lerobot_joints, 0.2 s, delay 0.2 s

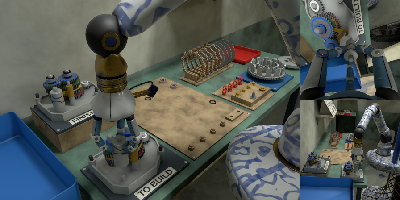R joints -42 28 36 98 -19 60 -68, 225 434 137, 1 0 -100, -89 46 -1, 28, tips 0 -21 146, 21 12 146, -18 11 146. Torso joints 498. Base. Camera -231 552 528, 79 -34 -51, -42 -91 -3
{"j1.pos": -41.8, "j2.pos": 27.5, "j3.pos": 36.4, "j4.pos": 98.0, "j5.pos": -18.9, "j6.pos": 60.4, "j7.pos": -67.8, "grip.pos": 19, "thumb_x.pos": 0.0, "thumb_y.pos": -20.6, "thumb_z.pos": 146.2, "index_x.pos": 20.7, "index_y.pos": 11.9, "index_z.pos": 146.1, "middle_x.pos": -18.0, "middle_y.pos": 10.8, "middle_z.pos": 146.3, "t1.pos": 498.1, "forward.pos": 0.0, "left.pos": 0.0, "turn_left.pos": 0.0}

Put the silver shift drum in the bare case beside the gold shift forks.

{"j1.pos": -42.8, "j2.pos": 29.5, "j3.pos": 35.6, "j4.pos": 100.1, "j5.pos": -20.5, "j6.pos": 56.6, "j7.pos": -66.2, "grip.pos": 9, "thumb_x.pos": 0.0, "thumb_y.pos": -4.5, "thumb_z.pos": 139.0, "index_x.pos": 0.4, "index_y.pos": 0.9, "index_z.pos": 135.5, "middle_x.pos": 1.6, "middle_y.pos": -1.1, "middle_z.pos": 135.6, "t1.pos": 498.2, "forward.pos": 0.0, "left.pos": 0.1, "turn_left.pos": 0.0}
